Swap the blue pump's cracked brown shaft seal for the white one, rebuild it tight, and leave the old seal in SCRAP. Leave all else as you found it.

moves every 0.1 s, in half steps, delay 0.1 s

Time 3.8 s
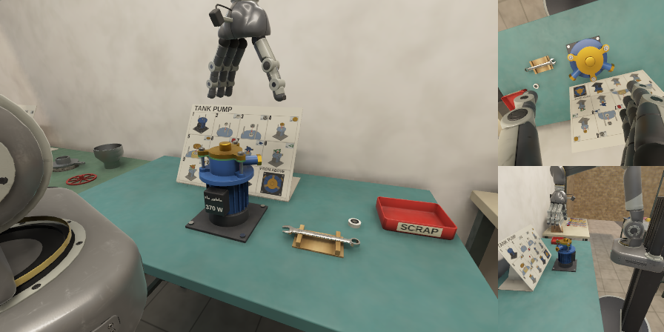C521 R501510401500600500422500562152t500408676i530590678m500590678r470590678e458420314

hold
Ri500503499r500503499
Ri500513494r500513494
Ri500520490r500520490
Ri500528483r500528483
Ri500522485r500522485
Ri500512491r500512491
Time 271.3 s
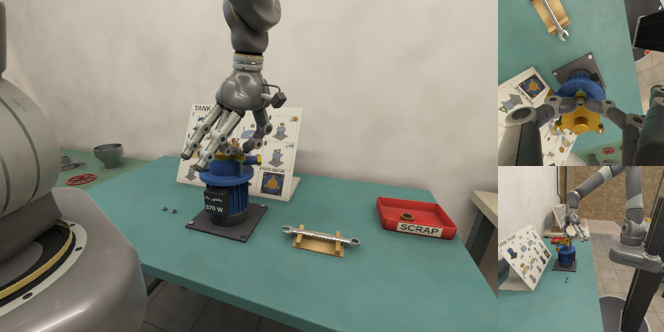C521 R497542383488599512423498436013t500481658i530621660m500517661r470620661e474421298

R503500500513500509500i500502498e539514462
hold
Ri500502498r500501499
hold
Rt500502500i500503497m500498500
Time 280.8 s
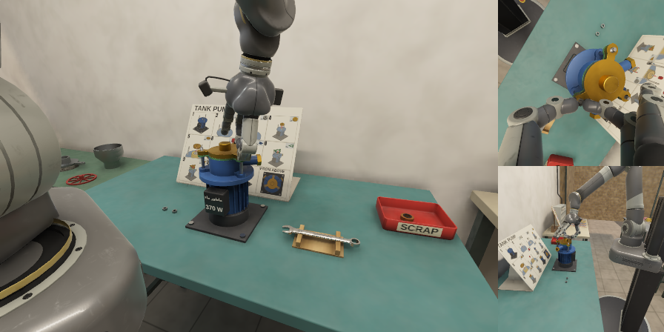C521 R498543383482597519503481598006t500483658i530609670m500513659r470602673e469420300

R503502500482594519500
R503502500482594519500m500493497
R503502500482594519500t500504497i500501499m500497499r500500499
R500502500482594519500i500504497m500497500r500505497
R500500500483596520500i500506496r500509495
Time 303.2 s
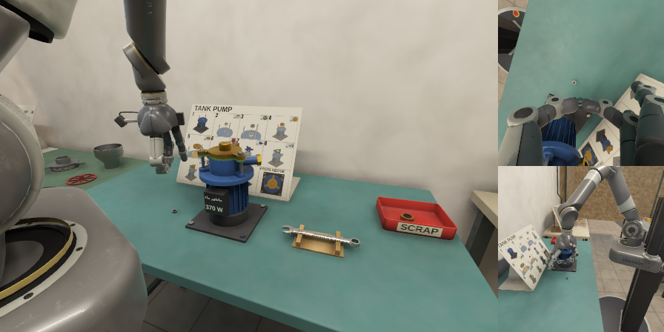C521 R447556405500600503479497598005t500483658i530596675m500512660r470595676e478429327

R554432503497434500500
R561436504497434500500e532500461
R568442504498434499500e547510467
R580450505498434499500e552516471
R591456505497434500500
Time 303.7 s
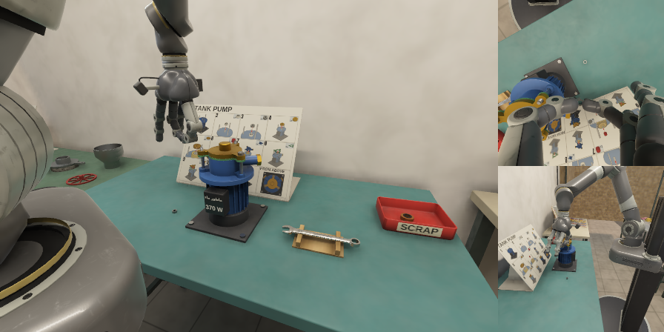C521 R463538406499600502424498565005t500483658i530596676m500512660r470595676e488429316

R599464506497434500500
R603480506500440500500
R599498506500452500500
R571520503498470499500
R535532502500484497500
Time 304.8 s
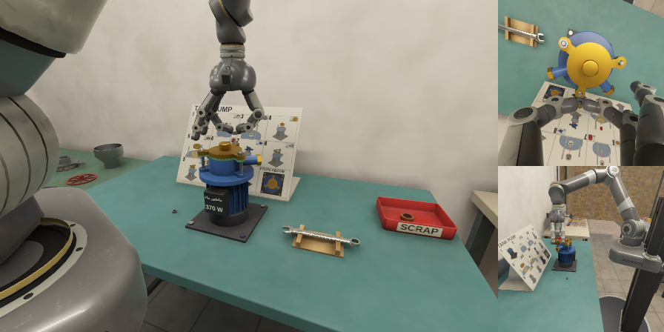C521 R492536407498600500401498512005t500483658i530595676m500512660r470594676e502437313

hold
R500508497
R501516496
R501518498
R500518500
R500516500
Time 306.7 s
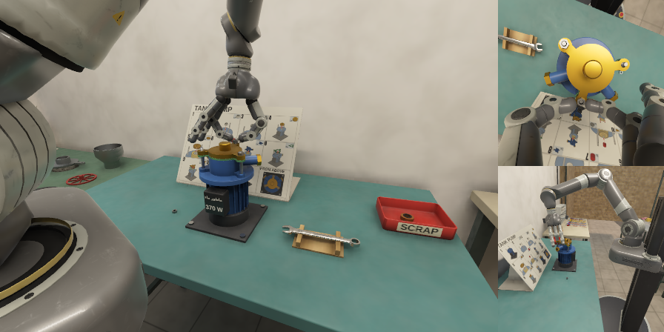C521 R493542407491598481401494513013t500480658i530611667m500517660r470609669e505443324

Ri500510492r500512491
hold
Rt500501500i500504497r500503497
Rt500505500m500495500
Rr500501499
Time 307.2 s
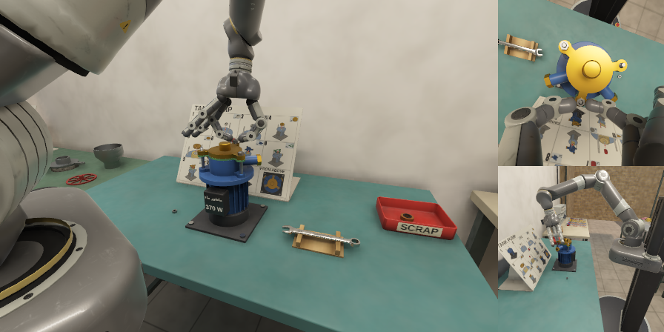C521 R493542407491597476401494513013t500481658i530625657m500517660r470623659e505446330

Rt500505500m500495500
Rt500500499m500498499
R500500500500504500500t500502498i500498502m500495497r500501499
R500502500499522494500i500495504r500498502e502502501
R500502500495546489500t500503498i500494505m500494497r500497503
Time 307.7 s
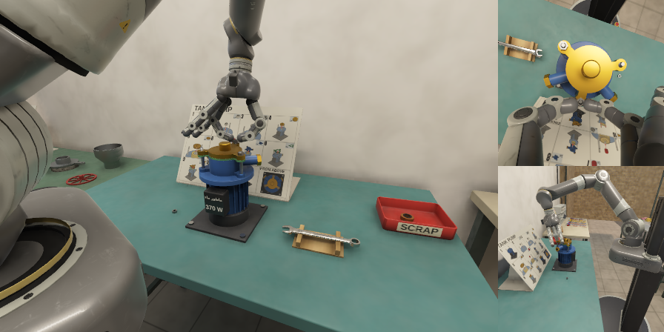C521 R493542407491597476402496521007t500483658i530623659m500514660r470621660e505446330

R500502500493570483500i500495504r500497503e467476509
R502500501492586477500i500494505m500495498r500497502
R502500501492594477500i500494504
R502502501492596477500r500498501
R502502501490594476500t500504498i500497502m500495498r500495504
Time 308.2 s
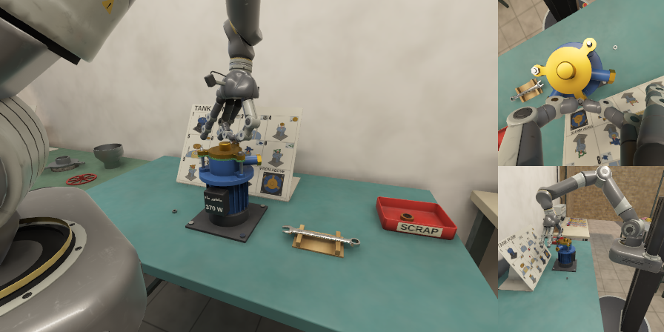C521 R493542407490597476450516585006t500483658i530613666m500513660r470617664e496440332

R500502500490594476500i500494504r500493505
R500502500492596477500t500505498i500493505m500494497r500492505
R501502498492594477500e482492502
R501502498490594476500t500506497i500494503m500493496r500494504
R502502501490596476500i500495503m500492496r500492505
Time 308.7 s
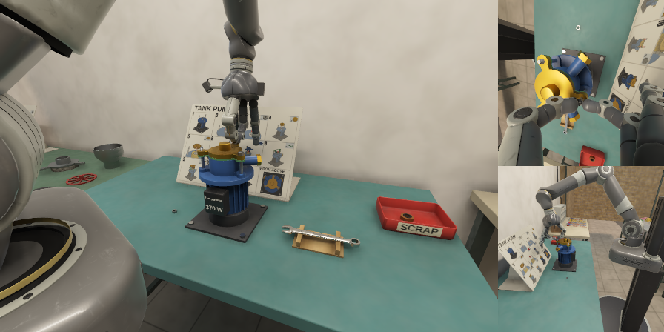C521 R493542407490597476533526591006t500483658i530607670m500513659r470608669e491438333

R500502500491596474500i500494503r500492505
R500502500493594475500i500493503r500495503
R500502500492594477500e483492503
R500502500490594476500i500495502r500498501
R502502501490594476500
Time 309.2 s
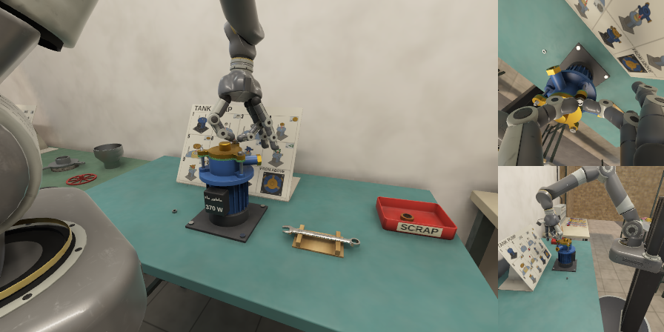C521 R493542407490597476598513514006t500483658i530597675m500513660r470600675e484435335

R502502501490594476500
R502502501490596476500
R502504501491596474500
R500504500491594474500e485496504
R501504498490594476500
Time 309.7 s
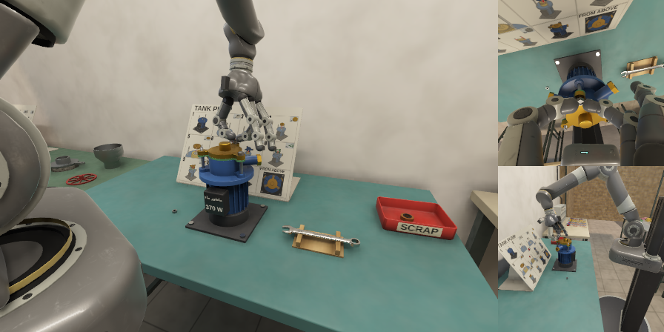C521 R493542407491597476576491435006t500484657i530595676m500513660r470599675e478433337

R501504498490596476500
R501504498490596476500
R501504498490594476500
R500504500490594476500
R500502500490592476500
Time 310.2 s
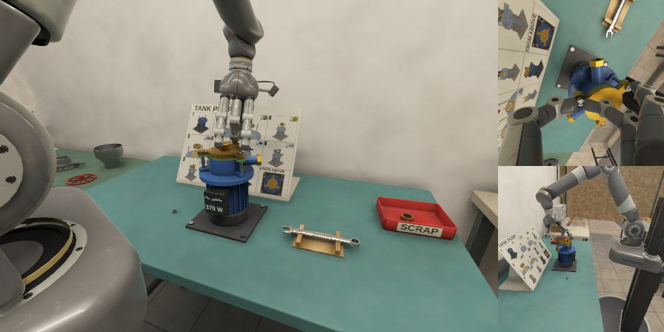C521 R493542407491597476480475405006t500484657i530595676m500513660r470599675e472432339

R500502500493562485500
hold
R501502498500502500500
R501502498500500500500i500499501m500490495r500499500
hold
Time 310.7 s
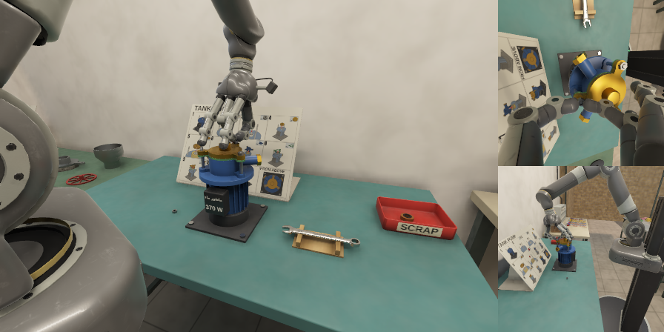C521 R493542407490597476453475416006t500484657i530595676m500513660r470599675e470432340

Rt500504498m500491495r500499500
Rt500502499m500496498
Rt500499500i500501499m500501500r500501500
Rt500498500m500502500
R500502500500496500500t500497500m500503500
R500502500502480504500
R498500499503458510500t500499500e513502495
R501500498506434516500i500511495m500501500r500510494
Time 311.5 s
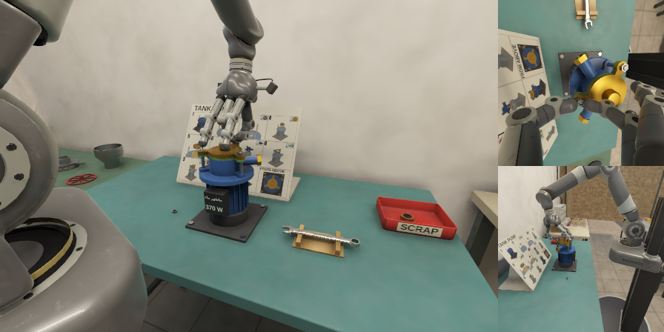C521 R493543407491597476463474411011t500481657i530596676m500516660r470599675e471432339

R503500500508416523500i500520489m500501500r500515491
R502500501510408524500t500499501i500520488r500516490
R500500500510404524500i500515489r500515490
R500500500508404523500i500510492r500511491
R502500501508406523500i500507494r500508493e525506493
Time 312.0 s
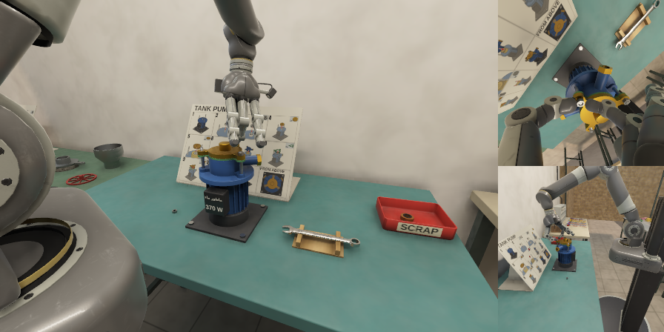C521 R493543407491597476539481410013t500481658i530616664m500517660r470616664e475433338

R502500501510406524500i500505496r500505496
R503500500509406526500r500503497
R500500500509406526500r500505496
R499502502510404524500r500502498
R500500500510404524500
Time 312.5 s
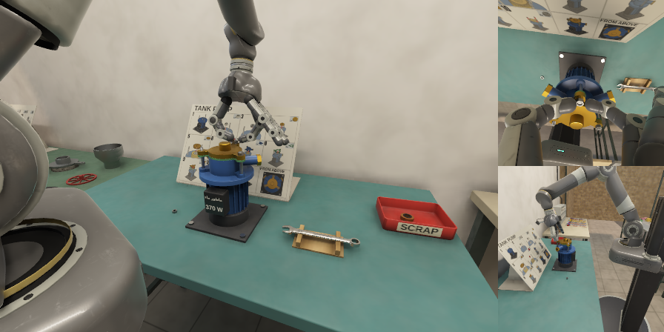C521 R493543407490597476597504478013t500480658i530624657m500517660r470623659e481434336

R500500500508406523500e526508494
R500500500508406523500
R500500500510406524500
R499500502510406524500
R499500502508406523500
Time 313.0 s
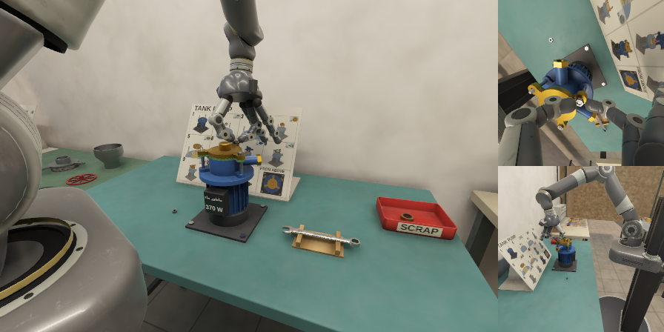C521 R493543407491597476572523566013t500480658i530624657m500517660r470624657e487436334

R500500500508404523500e528514495
R498500499508404523500
R498500499508406523500
R498500499507406525500
R500500500509406526500
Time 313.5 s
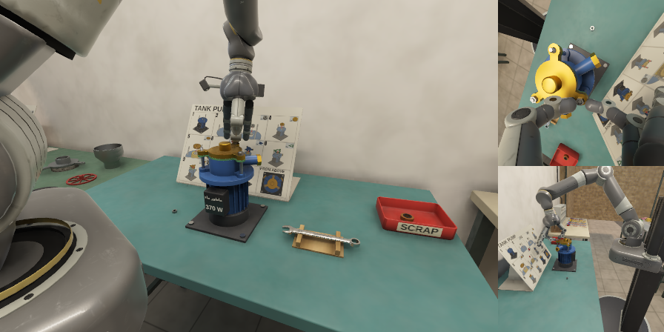C521 R493543407491597476475521594013t500480658i530624657m500517660r470624657e495440332

R500500500510406524500e529516493
R498500499508404523500
R498500499508404523500
R500500500508406523500
R501500498508408523500
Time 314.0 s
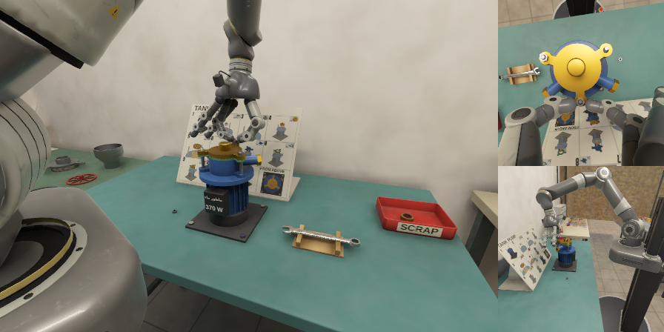C521 R492543407491597476406500535013t500480658i530624657m500517660r470624657e501444331

R501500498506438516500
Re510508497
R497500500500498500500
hold
Rt500503500m500497500
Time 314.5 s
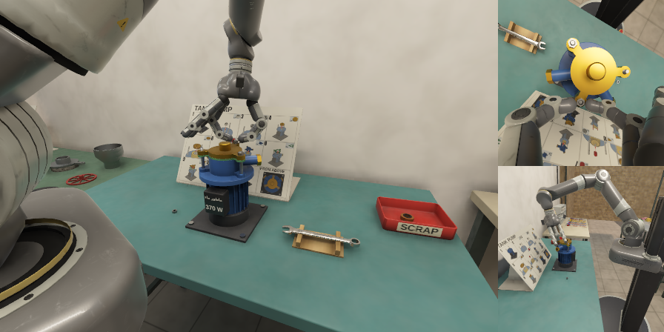C521 R492543407491597476401490499013t500480658i530624657m500517660r470624657e504445330

Rt500505500m500495500
Rt500505500m500495500
Rt500499500m500498500
R500500500500502500500t500501499i500499501m500496498r500499501
R500500500498518496500t500503497i500495504m500493495r500493505
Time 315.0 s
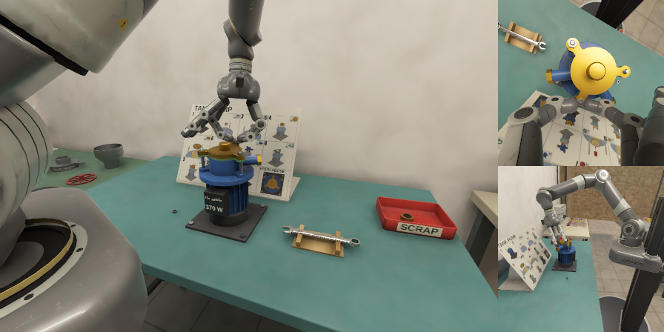C521 R493543407491597476400490499008t500483659i530624657m500514661r470624657e504445330

R500500500495540489500t500506496i500493506m500490494r500493506
R500500500494564484500t500504498i500493506m500494497r500492506
R502500501493584478500t500502499i500492506m500497499r500492506
R502502501492594477500i500493505m500496499r500492506e482488505
R502502501492596477500t500503498m500496498r500492505
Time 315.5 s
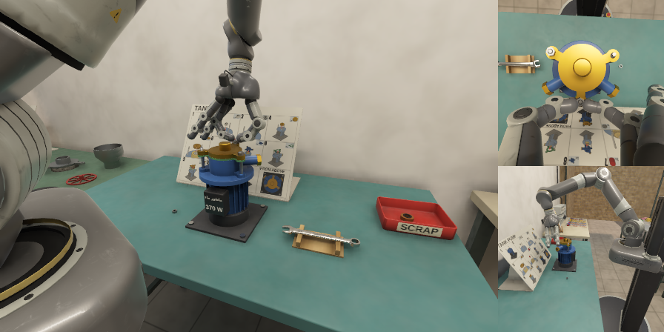C521 R493542407491597476416505553006t500483658i530615665m500513659r470614666e499442331

R503502500490596476500t500505498i500494504m500494498r500493505
R501502498490596476500i500493504r500494504
R500502500492594477500t500505497i500493504m500493497r500493504e482490505
R500502500492594477500t500506497i500493504m500492497r500496502
R501502498492596477500i500492504r500496502
